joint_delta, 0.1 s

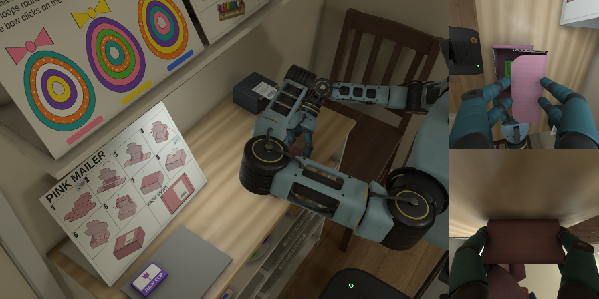R joints 27 36 -38 91 -87 69 19, 462 -69 37, -2 81 -59, -100 -4 -1, 101, tips 20 -60 132, 19 57 133, -19 58 133, -19 -62 131. L joints 96 19 -95 98 -96 85 82, 467 9 166, 20 1 -98, 98 5 20, 44, tips 18 32 132, 19 -28 131, -19 -27 131, -19 32 133. Torso joints 701. Base. Camera 46 809 1066, 41 -54 -73, -80 -60 -1

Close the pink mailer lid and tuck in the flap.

R500496501490504501491485t500538503i499447497m499464502r499535504 L496496499486507501489498t500498499i500503499m500504499r500497499 B500500500
